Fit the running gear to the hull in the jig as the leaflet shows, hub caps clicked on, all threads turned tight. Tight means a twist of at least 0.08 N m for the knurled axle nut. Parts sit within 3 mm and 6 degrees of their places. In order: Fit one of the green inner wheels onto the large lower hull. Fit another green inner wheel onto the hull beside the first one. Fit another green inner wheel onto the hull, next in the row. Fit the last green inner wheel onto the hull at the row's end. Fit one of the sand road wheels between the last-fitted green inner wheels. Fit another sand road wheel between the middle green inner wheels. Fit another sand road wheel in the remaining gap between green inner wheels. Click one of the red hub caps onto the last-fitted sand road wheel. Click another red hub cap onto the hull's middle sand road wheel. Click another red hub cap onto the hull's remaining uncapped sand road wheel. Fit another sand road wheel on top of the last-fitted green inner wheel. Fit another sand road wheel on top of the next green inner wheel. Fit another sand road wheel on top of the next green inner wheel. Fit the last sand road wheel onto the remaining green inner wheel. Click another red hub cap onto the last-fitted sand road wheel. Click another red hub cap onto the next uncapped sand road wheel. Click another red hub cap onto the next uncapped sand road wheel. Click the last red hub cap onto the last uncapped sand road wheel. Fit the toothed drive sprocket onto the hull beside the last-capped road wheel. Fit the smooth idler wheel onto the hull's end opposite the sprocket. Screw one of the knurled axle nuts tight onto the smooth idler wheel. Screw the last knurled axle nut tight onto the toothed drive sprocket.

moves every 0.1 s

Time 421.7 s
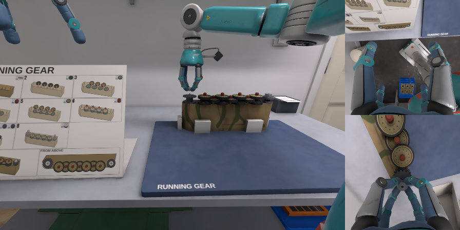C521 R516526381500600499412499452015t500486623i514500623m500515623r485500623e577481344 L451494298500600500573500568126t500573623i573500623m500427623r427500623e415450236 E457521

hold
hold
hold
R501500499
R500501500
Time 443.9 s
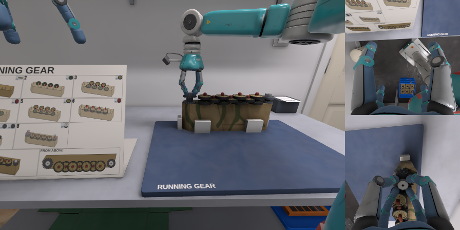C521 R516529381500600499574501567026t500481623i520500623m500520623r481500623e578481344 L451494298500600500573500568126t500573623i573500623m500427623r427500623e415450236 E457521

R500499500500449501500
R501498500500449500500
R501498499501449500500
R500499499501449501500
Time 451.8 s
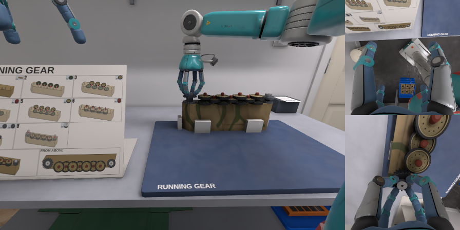C520 R518527382500600499454499411025t500480623i519500623m500519623r480500624e579480344 L451492300500600500574500567126t500573623i573500623m500427623r427500623e414448239 E457521

R501498500
R501499499500499500500
hold
Rt500505500i497500501m500496500r505500500
R500498500i496500501m500495500r506500500
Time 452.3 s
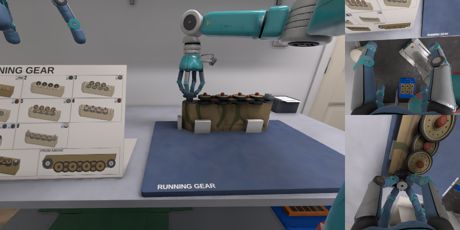C521 R516529381500600499458499409024t500482623i519500623m500519623r481500624e578482344 L451494298500600500573500568126t500573623i573500623m500427623r427500623e415450236 E457521

Rt500505500i495500500m500495500r506500500
R500498499t500501500i494500500m500495500r506500500
Rm500500499r501500499
R501498499t500506497i493500497m500494497r508500496
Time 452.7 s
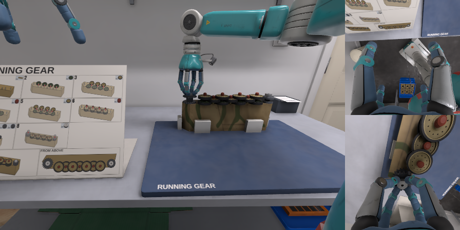C521 R516529381500600499458499409019t500484624i515500625m500516624r484500624e578482344 L451494298500600500573500568126t500573623i573500623m500427623r427500623e415450236 E457521

Rt500510495i488500493m500488494r513500493
hold
Ri490500494m500489495
hold
R501499499
hold
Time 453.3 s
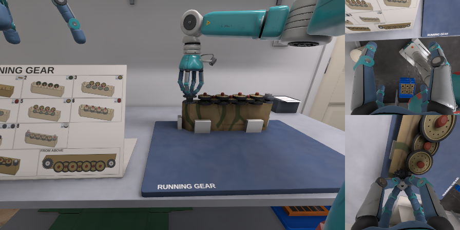C520 R518527383500600499456499410016t500485623i515500623m500515623r485500624e579480344 L451492300500600500574500567126t500573623i573500623m500427623r427500623e414448239 E457521

R501499499500503500500
R501499499500521500500
R500498499499540500500
R501498499499548500500
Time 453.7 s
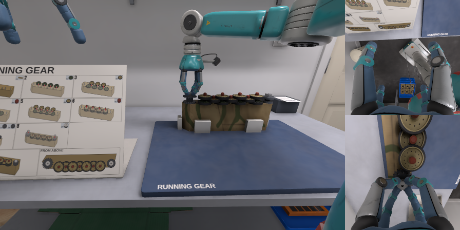C521 R516529381499600499425499433016t500485623i515500623m500515623r485500624e578482344 L451494298500600500573500568126t500573623i573500623m500427623r427500623e415450236 E457521

R501499499500547500500
R501499499500539499500
R500498499499531500500
R500498499499522500500i489500495m499488494r514500493
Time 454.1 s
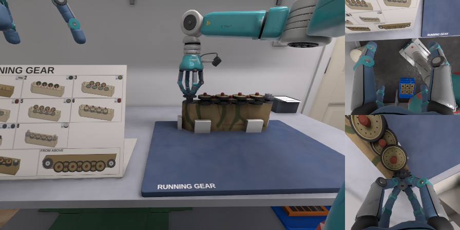C521 R516529381499600499402499482016t500485623i515500623m500515623r485500624e578482344 L451494298500600500573500568126t500573623i573500623m500427623r427500623e415450236 E457521

R501498499500515500500t500509496m499487494
R501498499500508500500i487500494m499486493r516500492
Rt500510495i486500493m499485492r517500491
Rm499485492
Rm499485492
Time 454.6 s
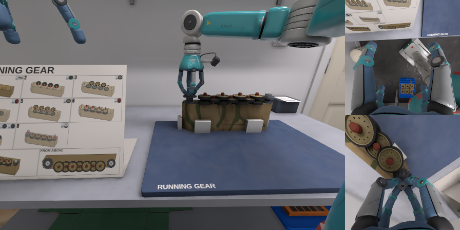C520 R518527383499600499400499493015t500486623i514500623m500515623r486500623e579480344 L451492300500600500574500567126t500573623i573500623m500427623r427500623e414448239 E457521

R500498499500501500500
R500498499500507500500
R501498499500513500500
R501498499500516500500
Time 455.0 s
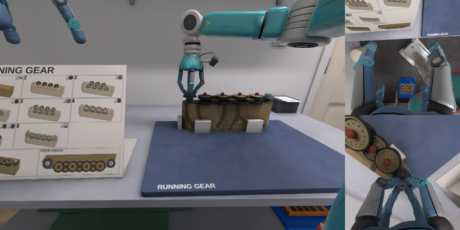C520 R518527383499600499400499506015t500486623i514500623m500515623r486500623e579481344 L451492300500600500574500567126t500573623i573500623m500427623r427500623e414448239 E457521

R500498499500515500500
R500498499500509500500
hold
R501498499500501500500
hold
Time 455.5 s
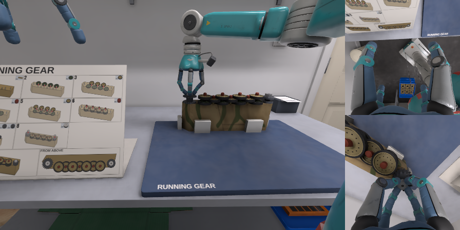C520 R518527383499600499401499517017t500485623i515500623m500515623r485500624e579481344 L451492300500600500574500567126t500573623i573500623m500427623r427500623e414448239 E457521

Rt500508497i489500495m499489495r513500494
Rt500503499i496500498m500496498r504500498
Rt500499500i501500500m500501500r499500500
R500498499t500498500i502500500m500502500r498500500
Rt500497500i503500500m500503500r497500500
Rt500496500i504500500m500504500r496500500
R501497499t500489499i512500500m500511500r488500499
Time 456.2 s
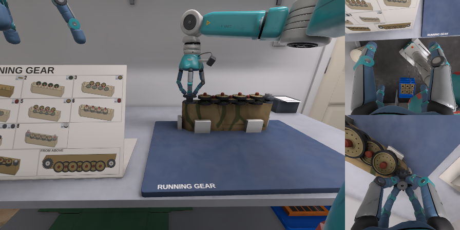C521 R516529381499600499401500516025t500481624i519500623m500519623r481500624e578483344 L451494298500600500573500568126t500573623i573500623m500427623r427500623e415450236 E457521

R501494499t500481500i519500500m500518500r481500500
R501488499t500476500i525500500m500524500r476500500
R501479499t500474500i527500500m500527500r473500500
R502472496t500474499i528500499m500528499r472500499
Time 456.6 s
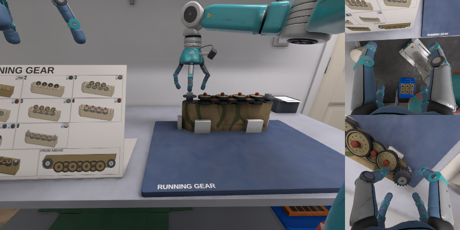C520 R518521382499600499401499517081t500452624i546500624m500546624r454500624e579479345 L451492300500600500574500567126t500573623i573500623m500427623r427500623e414448239 E457521

R507469485501500500500t500474499i528500499m500529499r472500499
R513468475t500481500i522500499m500522499r478500499
R516469469
R515472469t500495500
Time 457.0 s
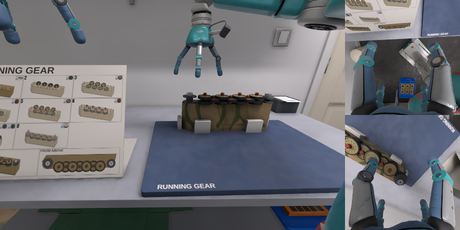C521 R521510370499600501401499516126t500429623i572500623m500572623r428500623e585474341 L451494297500600500573500568126t500573623i573500623m500427623r427500623e415450236 E457521

R511479476e516471490
R508486484e513460488
R507488488e510461487
R507489488500500500500e508470488
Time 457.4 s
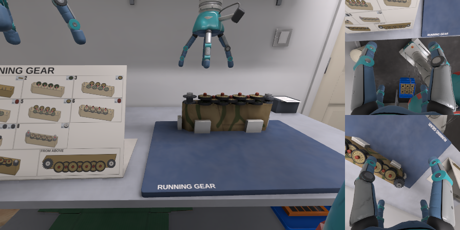C521 R524504363500600500401500515126t500427623i573500623m500572623r427500623e591459336 L451494298500600500573500568126t500573623i573500623m500427623r427500623e415450236 E457521

R508489487e508473487
R508488487e508476487
R506491490e505484491
R503496495
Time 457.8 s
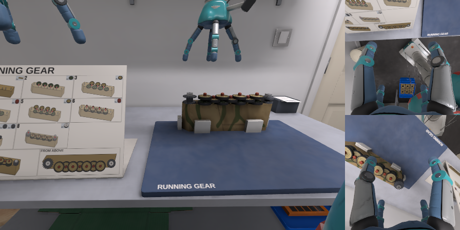C521 R527500359500600501401500515126t500427623i573500623m500572623r427500623e595449331 L451494298500600500573500568126t500573623i573500623m500427623r427500623e415450236 E457521

hold
hold
hold
hold
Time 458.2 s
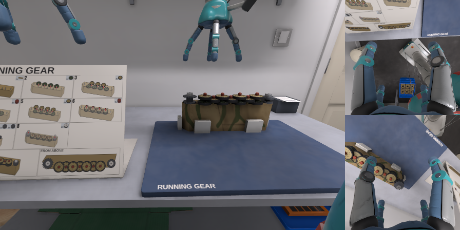C521 R527500358500600500401500515126t500427623i573500623m500572623r427500623e595449331 L451494297500600500573500568126t500573623i573500623m500427623r427500623e415450236 E457521

hold
hold
hold
hold
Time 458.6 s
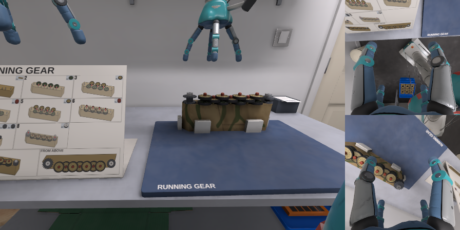C521 R527500358500600500401500515126t500427623i573500623m500572623r427500623e595449331 L451494297500600500573500568126t500573623i573500623m500427623r427500623e415450236 E457521

hold
hold
hold
hold
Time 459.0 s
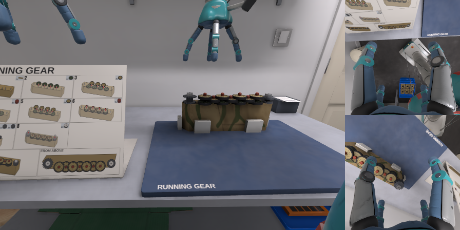C521 R527500358500600500401500515126t500427623i573500623m500572623r427500623e595449331 L451494298500600500573500568126t500573623i573500623m500427623r427500623e415450236 E457521

done
